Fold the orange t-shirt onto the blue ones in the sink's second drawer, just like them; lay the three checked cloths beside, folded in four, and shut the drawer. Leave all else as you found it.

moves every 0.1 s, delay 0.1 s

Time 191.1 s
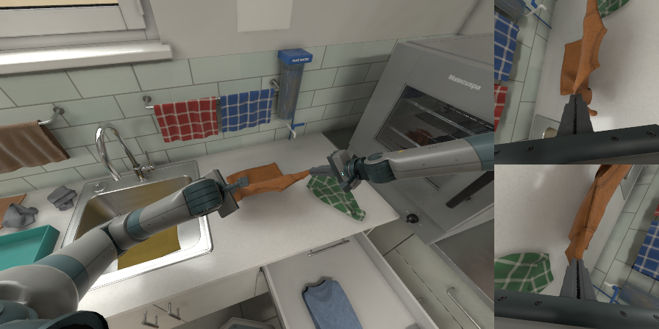C545 R562646381458569559451428549002e634540298 L484641354517574565550550430002e400634302 E508545

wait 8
L500500498
R500502495 L501502494
R502505491 L502505489499500500500
R504509484499500500500 L504510482
R506512479498500499500 L506514477498500500500
R506514476 L507517473498500501500
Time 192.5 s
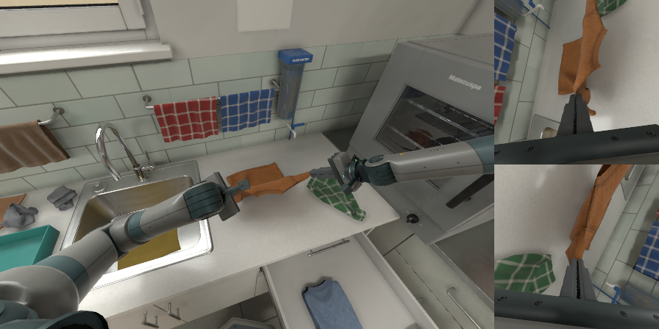C545 R562648379459570559451429550002e635542297 L485643351517575564550549429002e401636301 E508545

R506515474498500499500 L507518472498501501500
R507515474498500499500 L507519472498501501500
R507515474497499499500 L508519471497501500500
R507515474 L508518471497500500500
R506516474497499500500 L507518471
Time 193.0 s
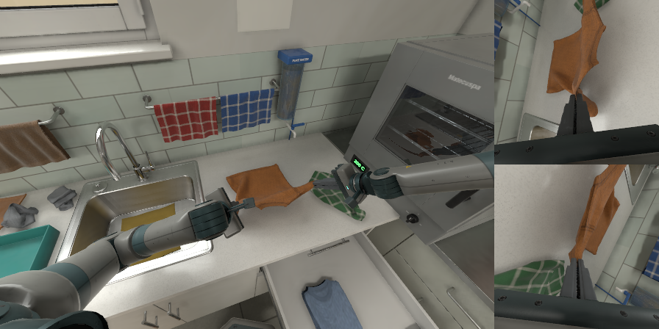C545 R565654370459572557450431552002e639545293 L488650341517576562549548428002e404641295 E508545

R506516474 L507518471498500501500e506510486
R507515475498500499500e511515487 L507519471498500501500e506510486
R507515474498500498500e512515486 L508519472498500501500
R507516474497500498500e512517485 L508519472497500500500
R507515474497500498500e511517485 L507519472
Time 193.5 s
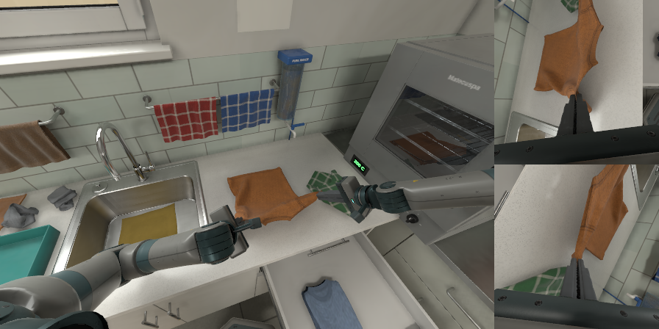C545 R568661360460574554449433553002e643550288 L491658330516578560549546426002e407646289 E508545

R506516474497500498500e511516485 L507519471498501500500
R506515474497500498500e510515486 L507519471498501501500
R506516474497500498500e509516485 L507519471
R506516474497500498500e509516485 L507519472498500500500
R506518475e508519485 L506520473498500500500
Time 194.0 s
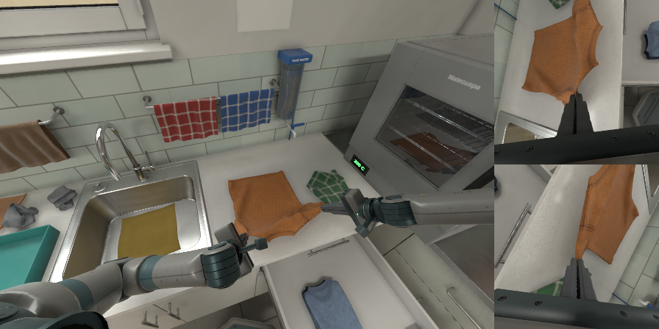C545 R571666352461577551447436556002e648556282 L494665321516580558549545425002e409650282 E508545

R506518477e509522482 L506522475
R505520479499500499500e509527480 L505523478
R504518483e508524482 L504522481
R503515487e505521486 L503517485
R502509492 L501511490
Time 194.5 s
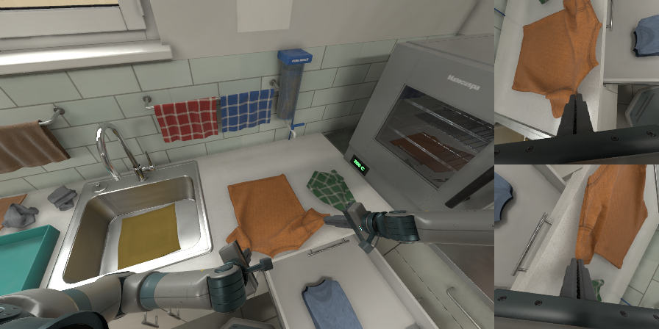C545 R574675342463579549446438557002e652565274 L498674311515581556549543424002e409654275 E508545

hold
hold
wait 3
L499499499
R498499499
L498499500
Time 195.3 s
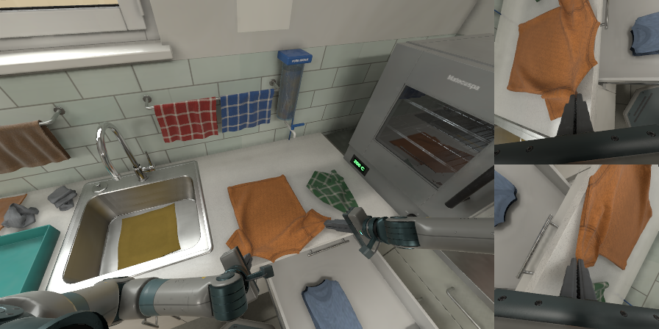C545 R574677340463579549446439558002e653568272 L498677308516581556549543424002e409654272 E508545

hold
hold
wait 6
R500499497 L500500497
R502499494 L502500494
R504499490e505504488 L504500490
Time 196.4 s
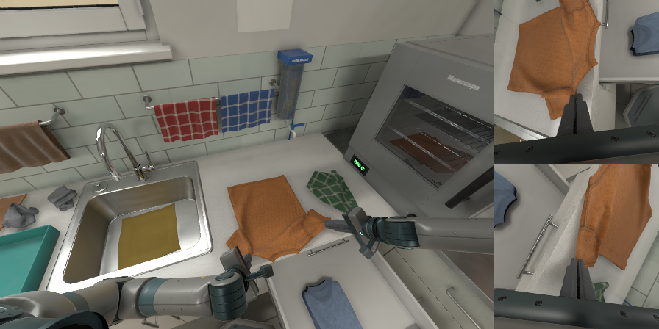C545 R574677340463579549446439558002e653568272 L498677308516581556549543424002e409654272 E508545

R506499486e507505483 L506500487501499500500
R508500484 L507500486
R508499484 L507500486
R507500486 L505501488
R505500489 L503501490
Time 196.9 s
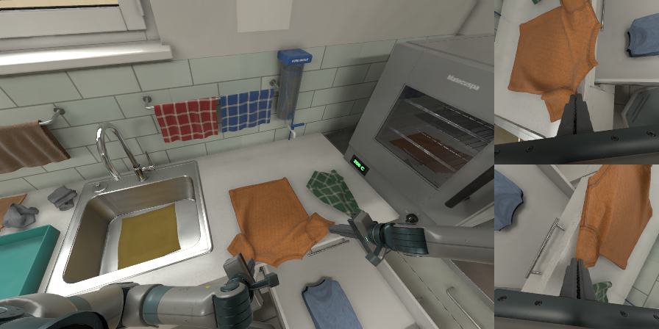C545 R577677335463579549446439558002e655570266 L501678304515581557549544425002e412656270 E508545

R503500493 L502500494
hold
L500499498
hold
hold
hold
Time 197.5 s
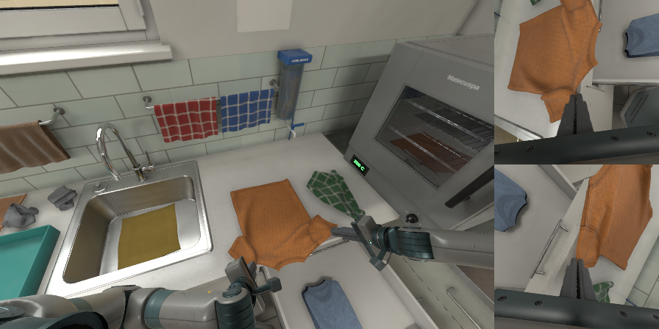C545 R579678333463579549446439558002e657570263 L502678302515581557549544425002e414657268 E508545

R499499499500500500516 L499499499500500500516
R499498499
R500496498500500499509e501502496 L499497498500500500522
R502492495e505500488 L498493494
R505487491e507497482 L497487490
R507482489501500500500e508495477 L496483486e507505489
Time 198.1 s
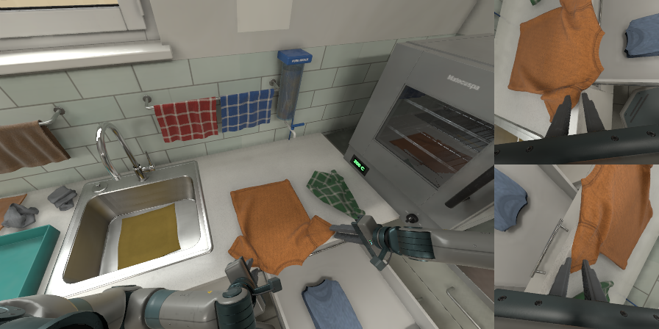C545 R579677333463579549446439558023e657570261 L502677302515581557549544425024e414657268 E508545

R508480488501500500504e509493475 L495481484500500500503e509507481
R508478490e508492476 L495481486e509506482
R507478493e507492479 L496486491500500500500e508504489
R504483497e504494486 Le505502495
hold
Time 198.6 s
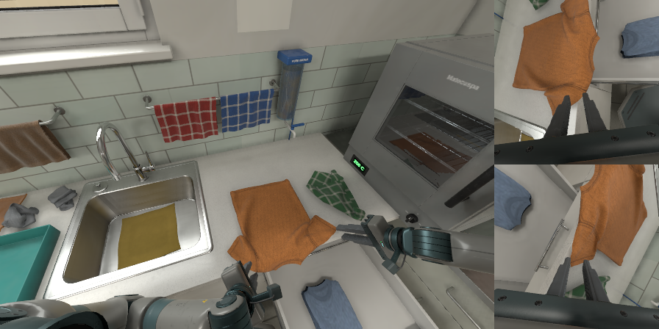C545 R582671330463579550446439557027e660567252 L500671297515581557549544425027e417659263 E508545

R500496500
hold
L499499499
hold
hold
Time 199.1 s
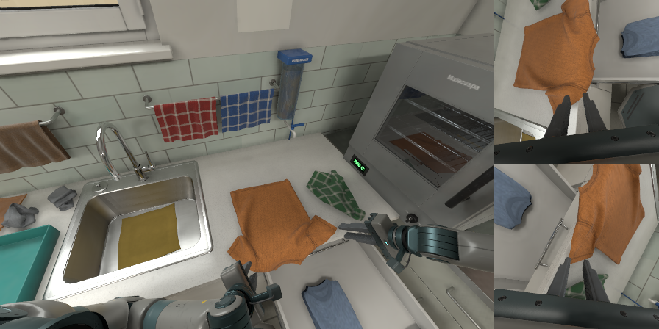C545 R583668329463579550446439557027e661566250 L500670297515581557549544425027e418659263 E508545

hold
hold
hold
hold
L499499499
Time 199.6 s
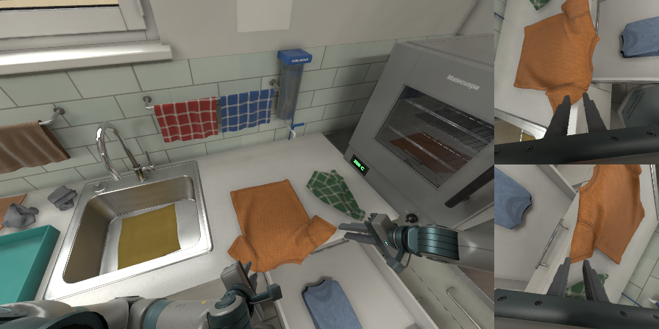C545 R583668329463579550446439557027e661566250 L500670297515581557549544425027e418659263 E508545

hold
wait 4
R498498500498503501503 L499497504499499499503e503501498
R498497501496506502500 L500495509499497499500e507502496
R498496503493511504500 L501492516498495498500e514504492
R498496505491514504500 L501490522497493498500e520505490
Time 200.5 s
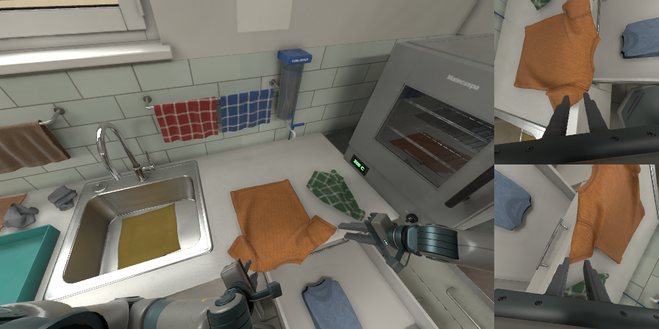C545 R583668329464579549447439559030e661566251 L500669297515581557550543425030e418659262 E508545

R498496505489517505500 L501489526497492497500e525506491
R497496506489518505500 L502488529497492497500e530506488
R497495506488519506500 L502488529497491497500e535507483
R497495505488519506497 L502488529497491497497e542506479
R498495505488519506500 L501487528497491497500e546505478
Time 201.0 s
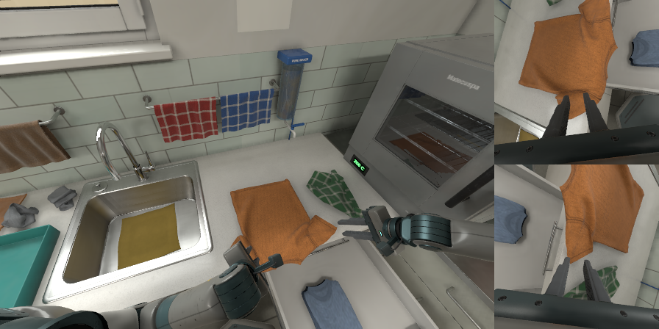C545 R582666332469584545467446577030e660566255 L501665308512583554559538429030e428662258 E508545

R497495505488519505500 L501487528497491497500e550503479
R497495506488519505500 L502487529497491497500e553500483
R497496506488519505500 L502489529497491498500e554497488
R497497505489519506500 L504490531497491498500e551495497
R496497504489518506500 L506492531497491498500e545493506
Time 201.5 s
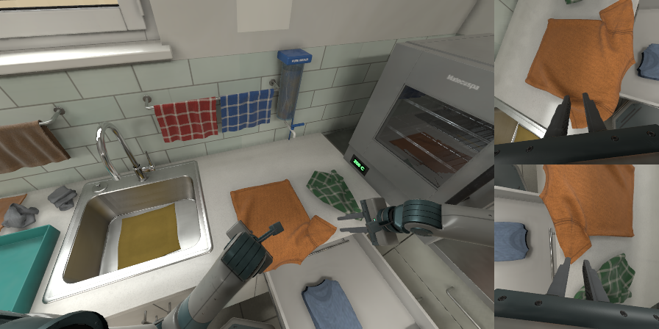C545 R582665334473588538493458591027e658565261 L502661320509586551569532435027e447663250 E508545

R496499504490518505500 L506494525498493498500e532494509
R496500505491517503500 L504497515
hold
hold
R498499499499503500500
